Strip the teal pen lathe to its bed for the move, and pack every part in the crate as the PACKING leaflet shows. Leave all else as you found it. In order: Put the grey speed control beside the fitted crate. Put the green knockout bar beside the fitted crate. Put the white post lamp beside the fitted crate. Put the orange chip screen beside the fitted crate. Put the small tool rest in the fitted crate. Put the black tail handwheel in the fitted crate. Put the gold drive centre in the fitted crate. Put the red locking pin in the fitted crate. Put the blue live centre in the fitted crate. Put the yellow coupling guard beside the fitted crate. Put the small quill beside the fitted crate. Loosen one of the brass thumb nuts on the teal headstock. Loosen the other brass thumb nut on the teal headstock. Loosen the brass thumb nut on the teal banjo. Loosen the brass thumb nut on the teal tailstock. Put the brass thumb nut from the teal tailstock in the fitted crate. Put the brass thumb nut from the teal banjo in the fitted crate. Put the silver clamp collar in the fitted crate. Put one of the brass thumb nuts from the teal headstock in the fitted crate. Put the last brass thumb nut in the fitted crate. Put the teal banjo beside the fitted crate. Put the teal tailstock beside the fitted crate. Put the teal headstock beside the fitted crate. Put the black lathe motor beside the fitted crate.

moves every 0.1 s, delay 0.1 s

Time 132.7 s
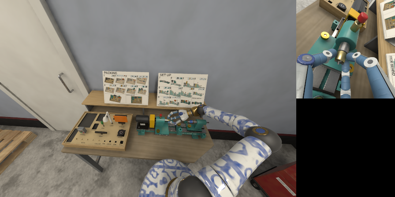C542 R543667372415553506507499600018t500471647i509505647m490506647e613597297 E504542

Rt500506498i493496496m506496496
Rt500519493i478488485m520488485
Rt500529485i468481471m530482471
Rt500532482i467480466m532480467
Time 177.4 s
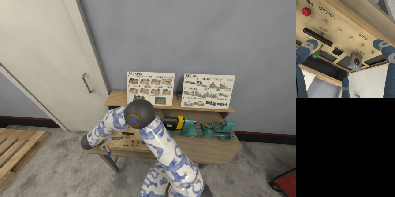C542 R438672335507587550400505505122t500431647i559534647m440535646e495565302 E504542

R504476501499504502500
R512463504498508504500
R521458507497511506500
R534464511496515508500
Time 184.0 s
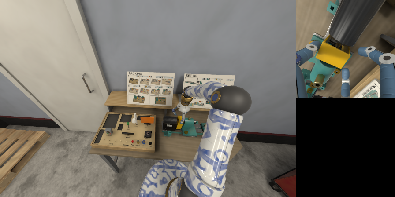C542 R566663375499600501506499600073t500437646i531518647m471517646e564555307 E504542

Ri496498500m504498500
Ri496498500m504498500
Ri496498500m504498500
Ri496498500m504498500
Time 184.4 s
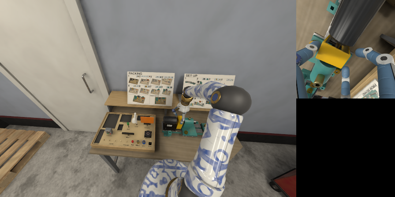C542 R566663375499600501506499600066t500437646i527515646m475514646e564555307 E504542

Ri496498500m504498500
Ri496498500m504497500
Ri496497500m504497500
Ri496497500m504497500
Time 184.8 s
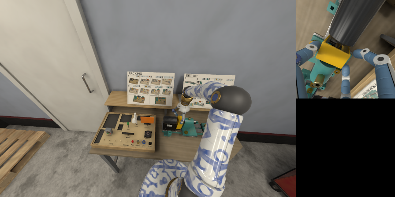C542 R566663375499600501506499600058t500437646i522513647m481511646e564555307 E504542

Ri496497500m504498500
Ri496498500m504498500
Ri496498500m504498500
Ri496498500m504498500
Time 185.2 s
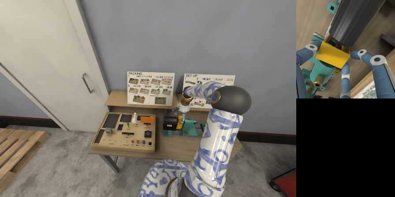C542 R566663375499600501506499600051t500437646i517510647m485509647e564555307 E504542

Ri496498500m504497500
Ri496498500m504497500
Ri495497500m500499500
Ri495497500
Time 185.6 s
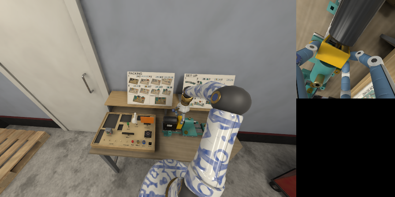C542 R566663375499600501506499600045t500436646i513508647m489507647e564555307 E504542

Ri495497499
Ri495496499
Ri495496499
Ri495496499
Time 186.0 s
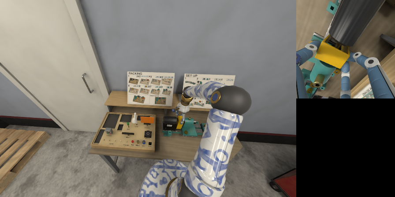C542 R566663375499600501506499600043t500436646i509506647m488507647e564555307 E504542

Rt500514501i492494495m509496496
Rt500528498i479486482m523487484
Rt500541494i468480468m533481471
Rt500542492i468477464m532480469
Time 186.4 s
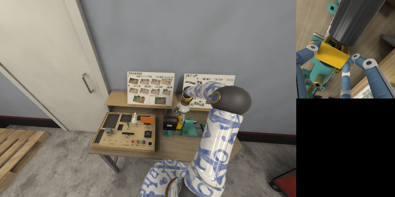C542 R566663375499600501506499600035t500440646i503506646m493506645e564555307 E504542

hold
Ri469477465m531480469
Ri469477466
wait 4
R500498500
R500497500
R500495500i470476467
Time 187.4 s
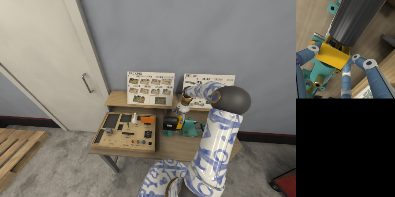C542 R566663375499600501506499600034t500441646i503506645m494506644e564555307 E504542

R500488500
R500480500
R500475500
R500474500
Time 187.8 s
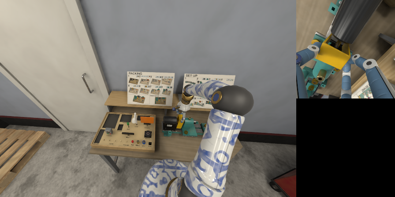C542 R566657375499600501506499600034t500441646i503506645m494506644e563552304 E504542

R500474499
R500473499
R500473499
R500473500
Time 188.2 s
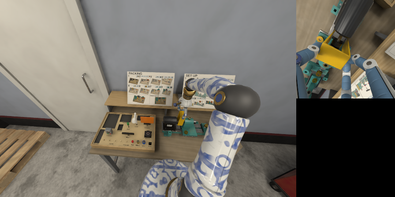C542 R566647375499600501506499600034t500441646i503506645m494506644e561550301 E504542

R500473500
R500474499
R500477500
R500482500t500540492i471476468
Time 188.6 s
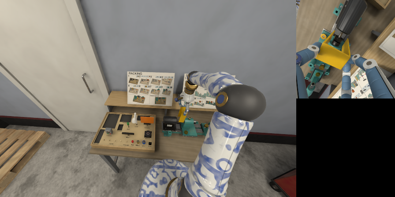C542 R566636375499600501506499600034t500441646i503506645m494506644e559548297 E504542

R500490500
hold
hold
hold
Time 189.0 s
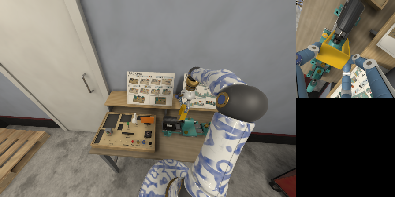C542 R566631375499600501506499600034t500441646i504506646m494506644e559547296 E504542

hold
hold
R501500499
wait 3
R499500488
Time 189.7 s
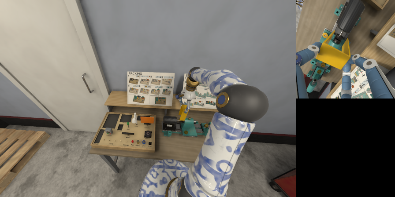C542 R566631375499600501506499600034t500441646i504506646m494506644e559547296 E504542

R498500475
R494499460i472476469
R488500451
R477502452
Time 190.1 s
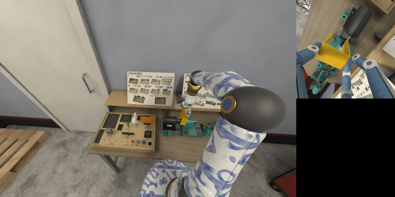C542 R563632360499600502506498600034t500441646i504506646m494506644e553540283 E504542

R466504459
R455506472498500500500
R448507485
R444508496
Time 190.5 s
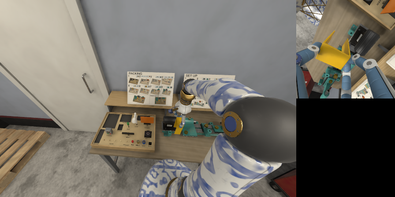C542 R549634348500600501506499600034t500441646i504506646m494506644e546537273 E504542

R443509503
R443509505499499500500
R443508505e501505522
R443508505
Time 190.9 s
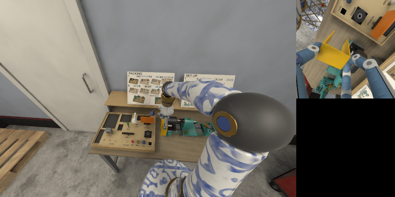C542 R525638348501600500506500600034t500441646i504506646m494506644e543538277 E504542

R444508505t500539492i472475470
R443509505
R443509505
R444508505
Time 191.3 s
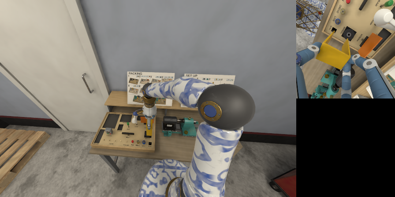C542 R501641350501600500505500600034t500441646i504506646m494506644e542541288 E504542

R444508505
R444508505500500501500
R444509505
R444509505
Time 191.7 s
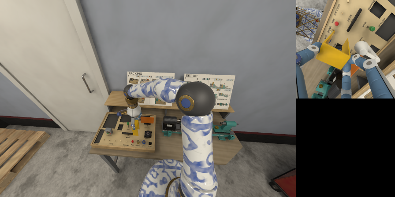C542 R477645352501600499505500600034t500441646i504506646m494506644e533548301 E504542

R445509505500499501500
R446511510
R449515516500500500500
R457520525500500500500
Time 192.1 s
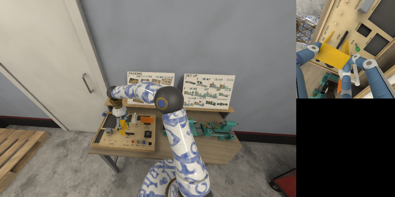C542 R454650355501600499505501600034t500441646i504506646m494506644e518559311 E504542

R467525533
R480526538i473475471
R491525538
R498519530
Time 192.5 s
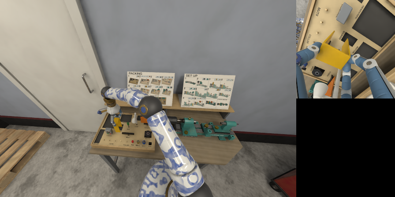C542 R441661370502600498505502600034t500441646i504506646m494506644e502581322 E504542

R502512521
R502505511
hold
hold
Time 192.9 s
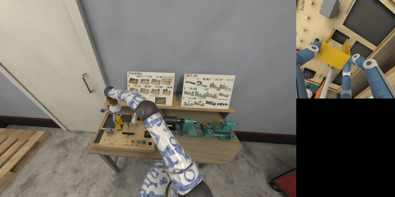C542 R441665376501600499504501600034t500441646i504506646m494506644e500587324 E504542

R501499501
R501500501
R500503501501500501500
R500506501501500502500e506501505
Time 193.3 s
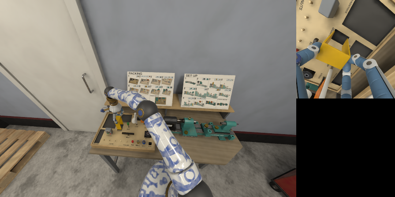C542 R441665376501600499504501600034t500441646i504506646m494506644e500587324 E504542

R500504501e505502504
hold
hold
hold
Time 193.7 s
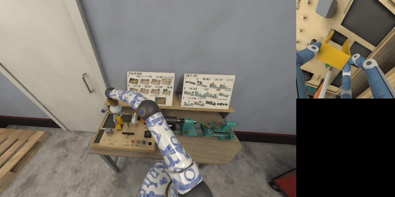C542 R441667377500600500504500600034t500441646i504506646m494506644e502587325 E504542

R500500500
R500501499
R500502499
R500503500
R500504500
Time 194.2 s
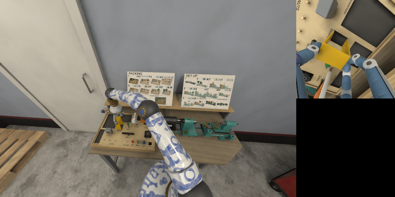C542 R441668377500600500504500600034t500441646i504506646m494506644e502587325 E504542

R500503500i473475472
hold
R501500500
hold
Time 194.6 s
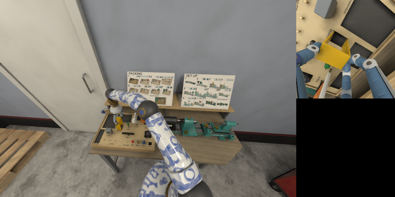C542 R441669377500600500504500600034t500441646i504506646m494506644e502588326 E504542

hold
R500504499
R500508499
R500509500
R500507500
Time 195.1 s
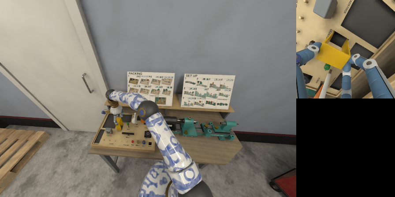C542 R441671376500600500504500600034t500441646i504506646m494506644e502589326 E504542

R500504500
hold
hold
R500500499t500521498i484487488m517488487
R500500498t500501500i499500500m501500500
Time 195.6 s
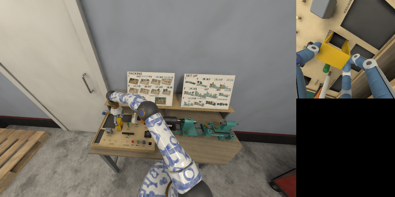C542 R441673377500600500504500600034t500441646i504506646m494506644e501590326 E504542

R500500498t500499500i501500500m499500500
R500500497t500499500i501500500m499500500
R500500497t500499500i501500499m499500499
R500500497t500498500i502500499m499500499
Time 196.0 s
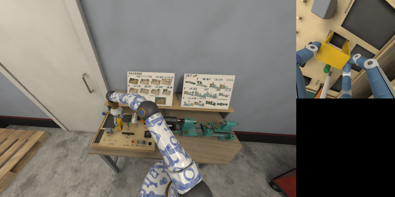C542 R441673376500600500504500600039t500438646i506508647m492508645e502589326 E504542

R500500497t500493500i513504499m487506500
Rt500489500i526510499m473513500
R500499498t500488501i537517498m467516501
R500499497t500494501i534516498m473514501
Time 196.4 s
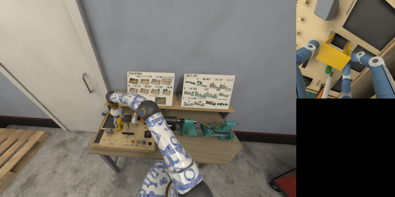C542 R441673375500600500504500600059t500431646i517512646m481513645e502588326 E504542

R500500497t500500501i519511500m485508501
R500500498t500504500i506504501
R500500498t500505500
R500499498t500505500
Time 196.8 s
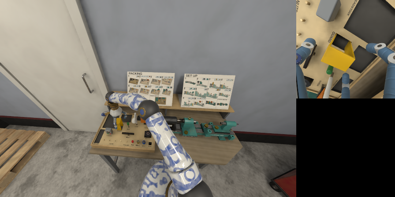C542 R440673374500600500504500600104t500427647i547527645m455526647e502587325 E504542

Rt500504500i499499501
Rt500504500
R500500499t500504500
Rt500504500
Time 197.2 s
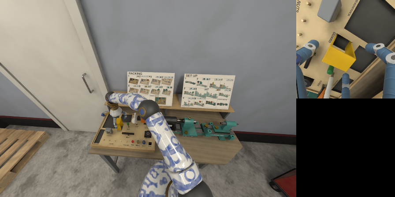C542 R440673373500600500504500600098t500434647i546526647m455527647e502587325 E504542

Rt500505500
Rt500505500
Rt500505500
R500498500t500504500
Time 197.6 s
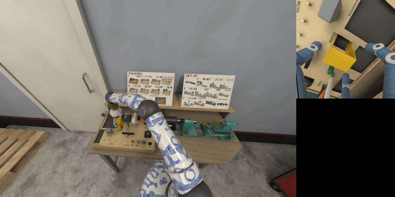C542 R440673373500600500504500600095t500439647i546526647m455527647e502587325 E504542

R501488500t500504500
R501476499t500504500
R500464492500498499500t500505500
R499458484500495498500t500503500i498499500m502498500
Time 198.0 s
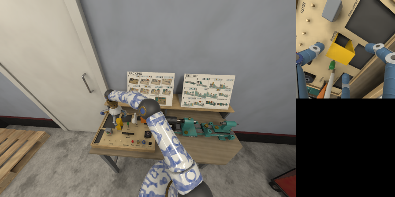C542 R441666373500600500504500600091t500444647i546526647m455527647e503584324 E504542

R500455475499491497500t500507500i493496500m507496500
R504456470499488496500t500511500i490494500m510494500
R519465472497482494500t500512500i490494500m510494500
R536476478495478492500t500512500i489494500m510494500
